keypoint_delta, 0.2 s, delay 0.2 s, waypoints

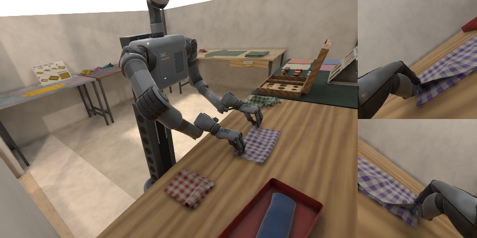R 233 553 670, 40 88 -25, 70 -47 -54, 0, tips 16 41 123, 24 50 125, 6 49 125, -13 48 121. L 386 554 875, 35 88 -32, -71 47 53, 0, tips 17 -45 123, 24 -54 125, 6 -46 124, -13 -48 121. Base. Camera 1379, -5 47 88, 99 11 0

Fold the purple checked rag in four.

R503496498485509510493507504t501492500i502512501m500513500r498516500 L504496497485508512493506507t500512499i501490500m500485501r498483501
